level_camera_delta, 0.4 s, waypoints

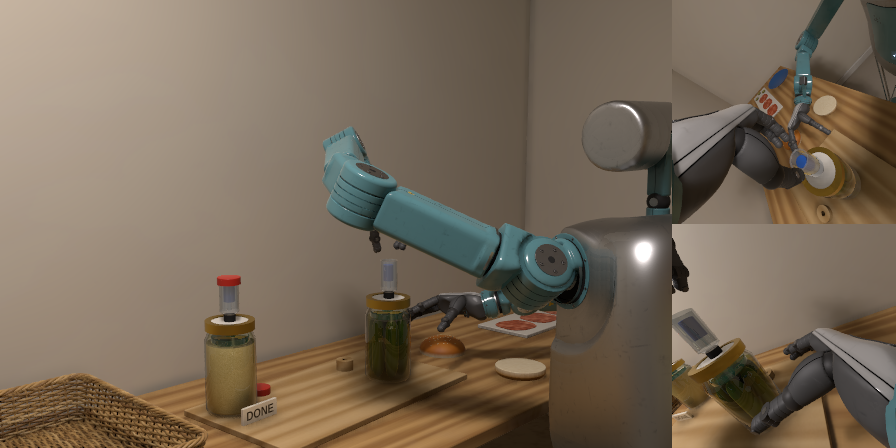R 184 414 1606, -78 34 -53, -56 0 83, 96, tips 16 -12 123, 21 104 125, 4 106 126. L 107 239 1551, -1 100 0, -80 -1 -61, 46, tips 15 -16 124, 21 -77 125, 4 -77 125. Base. Camera 529, 0 13 99, 100 1 0

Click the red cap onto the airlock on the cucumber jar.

Rt500500500i500501500m500500500 L477482492500483500518t500509500i500491500m500491500 B500500500
